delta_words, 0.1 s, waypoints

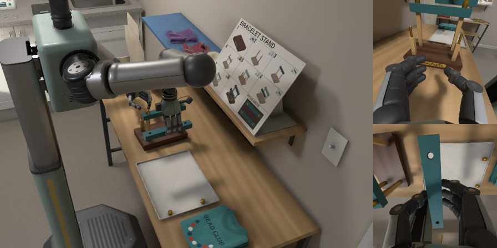R -37 886 1111, 1 100 -1, 44 -2 -90, 24, tips 0 -22 144, 23 20 146, 0 20 146, -23 20 146. L -184 1023 1459, 56 26 -79, -82 0 -58, 36, tips 0 28 144, 23 -26 147, 0 -26 146, -23 -26 146. Base. Camera 1113, 2 61 79, 100 -3 0

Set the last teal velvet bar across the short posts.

R left 16 up 23 away 42 tipaway 1 cw 1 close 15t500528487i500484494m500484494r500483494 L left 1 tipaway 0 open 1t500501500i500500500m500501500r500501500 B500500500
